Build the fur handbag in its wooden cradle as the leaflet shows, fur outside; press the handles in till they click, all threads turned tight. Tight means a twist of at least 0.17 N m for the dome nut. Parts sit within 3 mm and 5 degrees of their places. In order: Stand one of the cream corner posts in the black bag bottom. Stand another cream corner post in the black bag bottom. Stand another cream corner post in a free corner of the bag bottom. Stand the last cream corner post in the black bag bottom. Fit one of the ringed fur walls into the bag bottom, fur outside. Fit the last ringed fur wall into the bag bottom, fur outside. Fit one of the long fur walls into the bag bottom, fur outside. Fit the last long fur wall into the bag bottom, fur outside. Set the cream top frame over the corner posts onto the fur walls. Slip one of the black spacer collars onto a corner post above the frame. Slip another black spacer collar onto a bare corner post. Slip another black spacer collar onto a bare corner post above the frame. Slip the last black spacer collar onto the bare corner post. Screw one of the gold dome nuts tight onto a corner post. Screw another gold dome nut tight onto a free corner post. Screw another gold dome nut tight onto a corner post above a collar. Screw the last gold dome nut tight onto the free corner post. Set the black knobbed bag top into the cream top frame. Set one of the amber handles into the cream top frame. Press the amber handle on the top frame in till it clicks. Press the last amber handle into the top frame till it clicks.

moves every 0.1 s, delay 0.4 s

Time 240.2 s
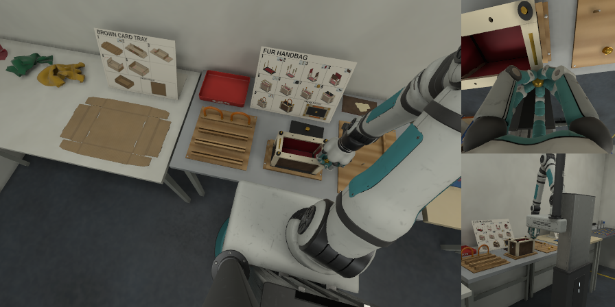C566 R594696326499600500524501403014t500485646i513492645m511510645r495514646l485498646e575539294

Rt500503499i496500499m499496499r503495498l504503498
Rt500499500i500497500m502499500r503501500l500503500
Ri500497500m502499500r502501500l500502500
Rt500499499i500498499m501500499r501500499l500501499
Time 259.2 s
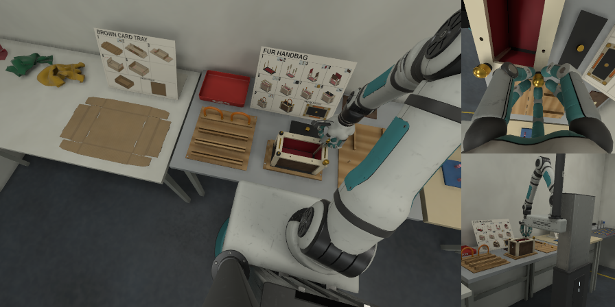C566 R600695350501600499578500562028t500478646i521493647m513518647r487517647l479493647e575545304

R501499499500449500500
R501500498500449500500
R500500499500448500500
R500499499500448500500
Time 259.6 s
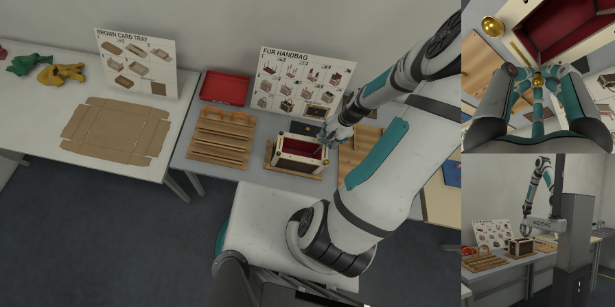C566 R600695350501600500511500599028t500478646i521493647m513518647r487517647l479493647e575545304

R500499499500448500500
R500499499500448500500
R500499499500448500500
R500499499500448500500
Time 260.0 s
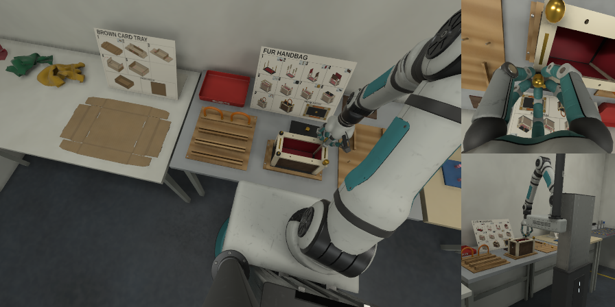C566 R600696350501600500437500578028t500478646i521493647m513518647r487517647l479493647e575545304

R500499499500450500500
R501499499500466500500
hold
R500500498500498500500
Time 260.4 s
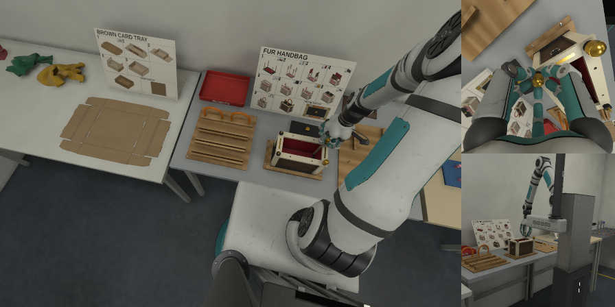C566 R600695350500600500401500510028t500478646i521493647m513518647r487517647l479493647e576545304

Ri499500500m499499500r501499500l501500500
Rt500504500i495502500m497496500r503496500l504501500
Rm497495500l505502500
Rt500504501i495502500m497495500r503496500l505502500
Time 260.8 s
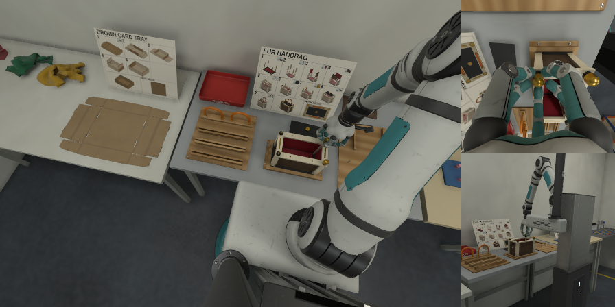C566 R600695350500600500408500461028t500478646i521493647m513518647r487517647l479493647e576545304

Rt500504501i494502500m497495500r503496500l505502500
Rt500499500i494502500m499499500r503495500l501500500
Rt500504498i495501497m496495497r503496497l505502497
Rt500511493i485505490m490486490r509488490l515505490
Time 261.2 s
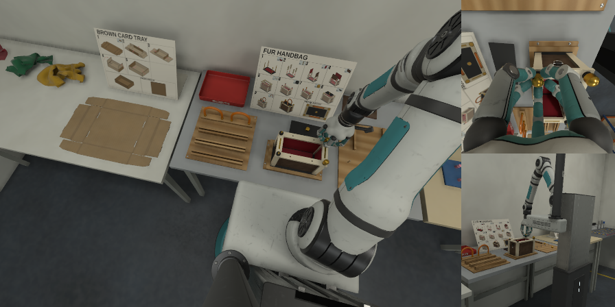C566 R600696350500600500408500461022t500481646i518494647m511515647r489515647l482494647e576545304

Rt500518489i477508482m485479483r514481483l524508483
Rt500519488i474509481m484477481r516478482l526509481
R500498499500501500500t500518489l525509482
R500498499500517500500i475508482r514479483l525509483
